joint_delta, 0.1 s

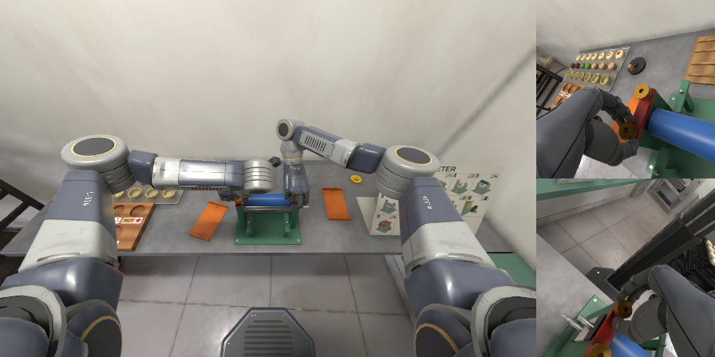R joints 10 84 -92 52 107 -115 -144, 473 -102 1020, 0 0 -100, -99 -17 0, 22, tips 15 29 124, 24 66 126, 6 66 126, -10 40 66, -21 39 60. L joints 17 89 -102 99 59 -103 131, 470 102 1020, 0 0 -100, -65 -76 0, 23, tips 15 -28 124, 24 -66 126, 7 -67 125, -10 -40 66, -22 -39 60. Torso joints 670. Base. Head 0 48. Camera 114 0 1529, 67 0 -75, 0 -100 0

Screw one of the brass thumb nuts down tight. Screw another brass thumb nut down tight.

R507497508496507504521485t500503498i500499499m500498498r500500499l500500499 L508503496513490515480484t501494499i499503500m500501499r500500500l500500500 B500500500
